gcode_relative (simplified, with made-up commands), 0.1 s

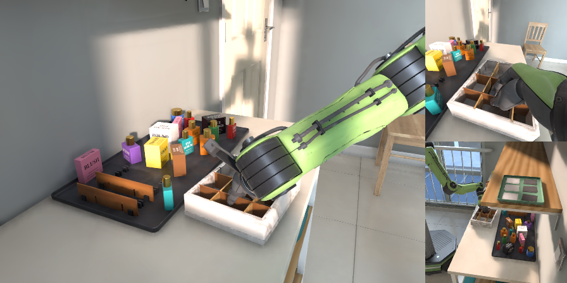R 269 -582 831, 12 -49 -86, -93 -36 7, 0, tips 15 40 124, 24 54 125, 6 53 126, -10 43 55. Base. Camera 613 -189 1189, -54 -73 -41, -80 60 -1

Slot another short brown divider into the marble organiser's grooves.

G91 G1 X0.0 Y0.0 Z0.6
M100 (thumb) 0.0 -3.2 0.6
M100 (index) 0.5 2.1 0.1
M100 (middle) 0.0 2.5 0.6
